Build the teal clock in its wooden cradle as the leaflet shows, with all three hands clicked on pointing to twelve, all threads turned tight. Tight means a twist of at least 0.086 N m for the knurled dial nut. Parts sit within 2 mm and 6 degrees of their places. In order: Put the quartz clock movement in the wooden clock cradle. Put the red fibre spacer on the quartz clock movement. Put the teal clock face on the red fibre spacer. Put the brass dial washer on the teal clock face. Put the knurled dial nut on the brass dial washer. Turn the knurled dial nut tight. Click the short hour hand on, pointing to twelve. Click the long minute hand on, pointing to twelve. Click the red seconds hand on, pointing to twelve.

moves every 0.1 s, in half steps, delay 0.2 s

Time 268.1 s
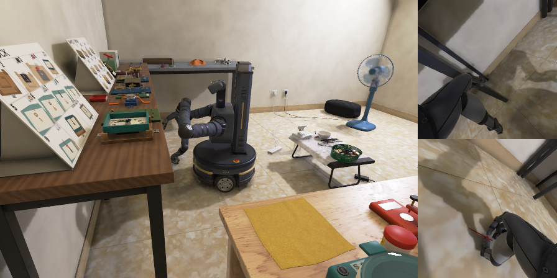C523 R423793766500600499411500545001t517535606i518559608m506543574r490540566l478539560e454686808 L435663673500600500600500499096t515512623i521394624m504394625r487393622l472396602e466640596

Rt500498499i500499499
Rt500501499i500498498m500500498r500500499l501500499
Rt501503498i501497497m500500497r500500497l501500497
Ri501496498m500500497
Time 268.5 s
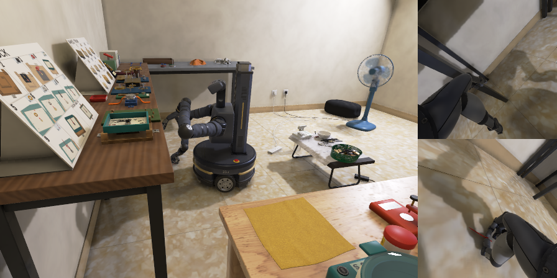C523 R423793766500600499411500546000t517535606i519554608m506543574r490540566l478539560e454686808 L435663673500600500600500499096t515512623i521394624m504394625r487393622l472396602e466640596

Rm500500497r500500497l501500497
Rt500501500i500498500m500500497r500500497
Ri500498499m500500497r500501498l500501498
hold
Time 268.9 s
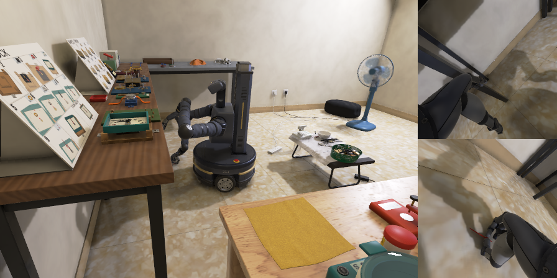C523 R423793766500600500411500546000t518535606i519554608m506544570r490540562l479539556e454686808 L435663673500600500600500499096t515512623i521394624m504394625r487393622l472396602e466640596

Rt500502500i500497499
R500498500
R500494500
R500490500
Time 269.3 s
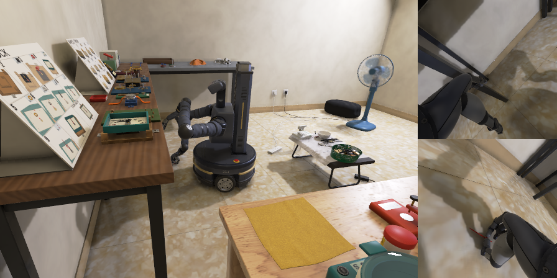C523 R423793766500600499411500545000t517535606i519554608m506544568r490541561l479540555e454686808 L435663673500600500600500499096t515512623i521394624m504394625r487393622l472396602e466640596

R500486500
R498480502
R498478500
R500476500
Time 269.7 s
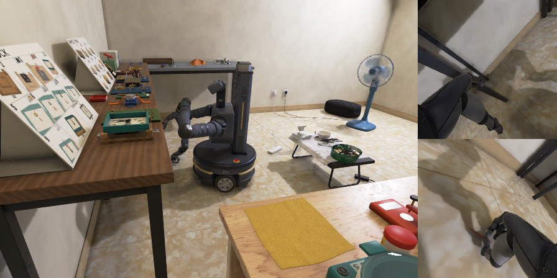C523 R423791766500600499411500546000t517535607i519553608m506543568r490541561l479540555e453684810 L435663673500600500600500499096t515512623i521394624m504394625r487393622l472396602e466640596

R500474500
R500472500
R500476500
R500482500
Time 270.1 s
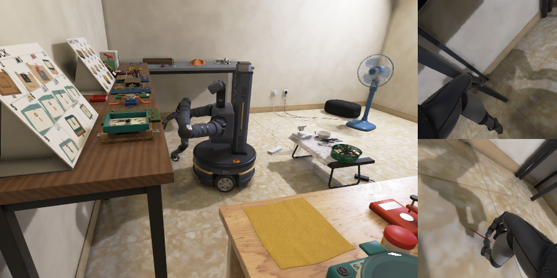C523 R423785766500600499411500546000t517535607i519553608m506543568r490541561l479540555e453680812 L435663673500600500600500499096t515512623i521394624m504394625r487393622l472396602e466640596

hold
hold
hold
hold
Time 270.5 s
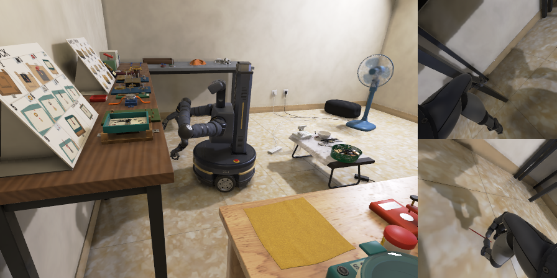C523 R423782766500600499411500546000t517535607i519553608m506543568r490541561l479540555e453679813 L435663673500600500600500499096t515512623i521394624m504394625r487393622l472396602e466640596

Rt500503498l501499501
hold
hold
hold
hold
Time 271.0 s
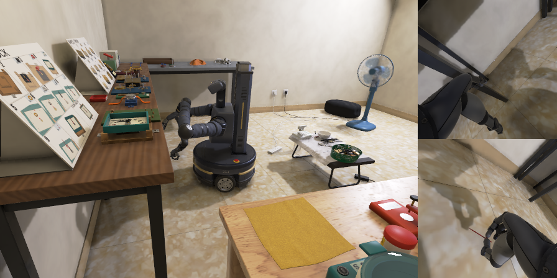C523 R423782766500600499411500546000t517535606i519553608m506543568r490541561l479539555e453679813 L435663673500600500600500499096t515512623i521394624m504394625r487393622l472396602e466640596

hold
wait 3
R500482500500510500500
R500462500500520500500
R498446500500528500500
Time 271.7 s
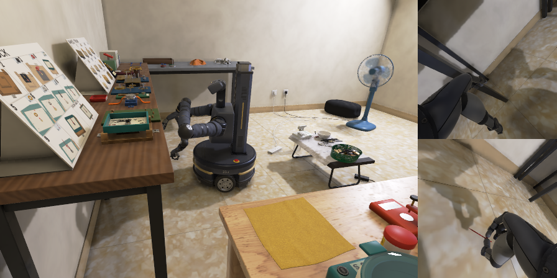C523 R423782766500600500411500546000t517535606i519553608m506543568r490541561l479539555e453679813 L435663673500600500600500499096t515512623i521394624m504394625r487393622l472396602e466640596

R498440500500534500500
R500440500502536500500
R500440500502538500500
R500438500500538498500
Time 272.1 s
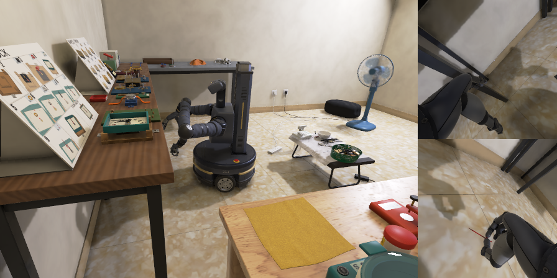C523 R423769766500600500426500567000t517535606i519553608m506543568r490541561l479539555e453674814 L435663673500600500600500499096t515512623i521394624m504394625r487393622l472396602e466640596

R498434502500538498500
R498428502500536500500
R498422502500536500500
R498420502500538500500
